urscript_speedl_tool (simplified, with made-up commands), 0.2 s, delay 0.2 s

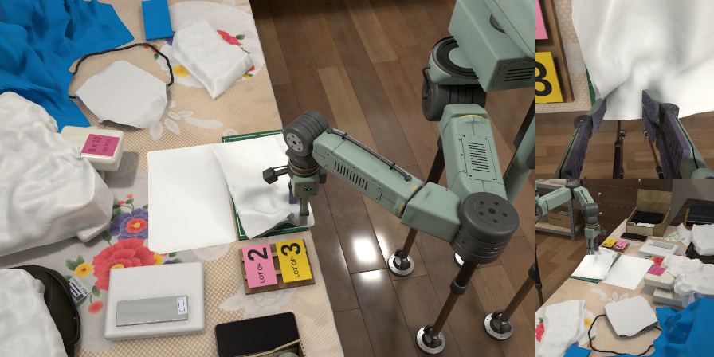R 72 1028 760, 0 100 1, -12 -1 99, 51. Camera 1053, 0 77 64, 100 0 0

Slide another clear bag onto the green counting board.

speedl(in_tool([0.003, -0.008, -0.105, 0.00, 0.00, 0.00]), a=5)
rq_move(145)
